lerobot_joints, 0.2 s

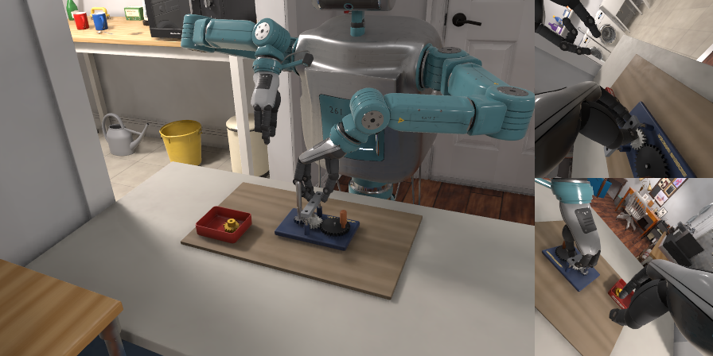R joints 127 25 -91 109 -102 78 -110, 523 -26 180, 0 0 -100, 96 28 0, 12, tips 15 28 124, 15 66 126, 7 43 74. L joints 103 43 -82 97 100 -61 -33, 566 118 84, 17 3 -98, -15 99 0, 13, tips 15 -31 124, 20 -58 126, 4 -59 125. Torso joints 186. Base. Camera 1330 564 614, -70 -53 -48, -57 82 -7
{"right_j1.pos": 127.0, "right_j2.pos": 25.3, "right_j3.pos": -90.6, "right_j4.pos": 108.7, "right_j5.pos": -102.1, "right_j6.pos": 78.2, "right_j7.pos": -109.6, "right_grip.pos": 13, "right_thumb_x.pos": 14.9, "right_thumb_y.pos": 27.7, "right_thumb_z.pos": 124.2, "right_index_x.pos": 15.3, "right_index_y.pos": 66.5, "right_index_z.pos": 125.7, "right_middle_x.pos": 6.5, "right_middle_y.pos": 43.0, "right_middle_z.pos": 73.7, "left_j1.pos": 102.9, "left_j2.pos": 42.8, "left_j3.pos": -81.6, "left_j4.pos": 97.0, "left_j5.pos": 100.3, "left_j6.pos": -60.9, "left_j7.pos": -32.9, "left_grip.pos": 13, "left_thumb_x.pos": 15.2, "left_thumb_y.pos": -30.7, "left_thumb_z.pos": 124.3, "left_index_x.pos": 20.4, "left_index_y.pos": -58.0, "left_index_z.pos": 125.6, "left_middle_x.pos": 4.5, "left_middle_y.pos": -58.8, "left_middle_z.pos": 125.0, "t1.pos": 185.9, "forward.pos": 0.0, "left.pos": 0.0, "turn_left.pos": 0.0}

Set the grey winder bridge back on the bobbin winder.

{"right_j1.pos": 127.0, "right_j2.pos": 25.2, "right_j3.pos": -90.6, "right_j4.pos": 108.4, "right_j5.pos": -101.9, "right_j6.pos": 78.3, "right_j7.pos": -109.9, "right_grip.pos": 12, "right_thumb_x.pos": 14.9, "right_thumb_y.pos": 27.7, "right_thumb_z.pos": 124.2, "right_index_x.pos": 15.3, "right_index_y.pos": 66.3, "right_index_z.pos": 125.6, "right_middle_x.pos": 6.5, "right_middle_y.pos": 43.1, "right_middle_z.pos": 73.9, "left_j1.pos": 102.0, "left_j2.pos": 43.0, "left_j3.pos": -81.8, "left_j4.pos": 97.3, "left_j5.pos": 99.7, "left_j6.pos": -60.1, "left_j7.pos": -33.1, "left_grip.pos": 0, "left_thumb_x.pos": 17.3, "left_thumb_y.pos": -48.8, "left_thumb_z.pos": 118.3, "left_index_x.pos": 20.7, "left_index_y.pos": -45.8, "left_index_z.pos": 120.5, "left_middle_x.pos": 4.0, "left_middle_y.pos": -52.8, "left_middle_z.pos": 122.0, "t1.pos": 186.0, "forward.pos": 0.1, "left.pos": 0.0, "turn_left.pos": 0.0}
